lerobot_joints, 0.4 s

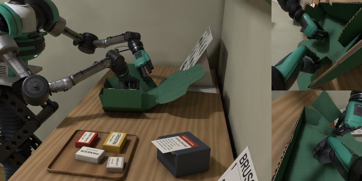R joints 45 20 -41 92 53 -77 -37, 524 -19 17, 15 -9 -98, 24 97 -5, 0, tips 14 40 124, 23 46 124, 6 50 125, -10 41 60, -22 40 54. L joints 52 37 -42 93 67 -62 -58, 591 113 72, 48 6 -88, -11 99 0, 0, tips 15 -37 124, 24 -50 126, 8 -50 124, -10 -43 56, -22 -42 51. Torso joints 270. Base. Camera 770 -1414 533, -14 94 -32, 99 16 2
{"right_j1.pos": 45.5, "right_j2.pos": 19.8, "right_j3.pos": -40.9, "right_j4.pos": 91.6, "right_j5.pos": 53.0, "right_j6.pos": -76.7, "right_j7.pos": -37.2, "right_grip.pos": 0, "right_thumb_x.pos": 13.7, "right_thumb_y.pos": 40.2, "right_thumb_z.pos": 123.8, "right_index_x.pos": 23.4, "right_index_y.pos": 46.5, "right_index_z.pos": 123.7, "right_middle_x.pos": 5.7, "right_middle_y.pos": 49.8, "right_middle_z.pos": 125.1, "right_ring_x.pos": -9.7, "right_ring_y.pos": 41.1, "right_ring_z.pos": 60.1, "right_little_x.pos": -21.7, "right_little_y.pos": 40.0, "right_little_z.pos": 54.3, "left_j1.pos": 51.6, "left_j2.pos": 36.5, "left_j3.pos": -42.5, "left_j4.pos": 93.2, "left_j5.pos": 66.8, "left_j6.pos": -62.3, "left_j7.pos": -58.0, "left_grip.pos": 0, "left_thumb_x.pos": 15.5, "left_thumb_y.pos": -37.3, "left_thumb_z.pos": 124.4, "left_index_x.pos": 23.9, "left_index_y.pos": -50.3, "left_index_z.pos": 125.6, "left_middle_x.pos": 7.5, "left_middle_y.pos": -50.5, "left_middle_z.pos": 124.5, "left_ring_x.pos": -9.7, "left_ring_y.pos": -43.0, "left_ring_z.pos": 55.9, "left_little_x.pos": -22.1, "left_little_y.pos": -42.1, "left_little_z.pos": 51.1, "t1.pos": 269.6, "forward.pos": 0.0, "left.pos": 0.0, "turn_left.pos": 0.0}

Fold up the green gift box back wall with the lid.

{"right_j1.pos": 45.0, "right_j2.pos": 20.0, "right_j3.pos": -41.2, "right_j4.pos": 90.6, "right_j5.pos": 52.5, "right_j6.pos": -75.8, "right_j7.pos": -38.2, "right_grip.pos": 0, "right_thumb_x.pos": 14.2, "right_thumb_y.pos": 44.4, "right_thumb_z.pos": 122.1, "right_index_x.pos": 23.6, "right_index_y.pos": 49.6, "right_index_z.pos": 125.1, "right_middle_x.pos": 4.8, "right_middle_y.pos": 49.4, "right_middle_z.pos": 124.5, "right_ring_x.pos": -9.9, "right_ring_y.pos": 41.3, "right_ring_z.pos": 59.6, "right_little_x.pos": -21.0, "right_little_y.pos": 40.8, "right_little_z.pos": 54.0, "left_j1.pos": 43.6, "left_j2.pos": 41.8, "left_j3.pos": -42.6, "left_j4.pos": 106.8, "left_j5.pos": 56.9, "left_j6.pos": -54.5, "left_j7.pos": -52.8, "left_grip.pos": 1, "left_thumb_x.pos": 18.1, "left_thumb_y.pos": -55.1, "left_thumb_z.pos": 117.7, "left_index_x.pos": 21.2, "left_index_y.pos": -41.5, "left_index_z.pos": 121.7, "left_middle_x.pos": 5.5, "left_middle_y.pos": -44.5, "left_middle_z.pos": 121.5, "left_ring_x.pos": -9.8, "left_ring_y.pos": -43.2, "left_ring_z.pos": 55.7, "left_little_x.pos": -21.5, "left_little_y.pos": -41.3, "left_little_z.pos": 50.8, "t1.pos": 269.1, "forward.pos": 0.2, "left.pos": -0.1, "turn_left.pos": 0.0}
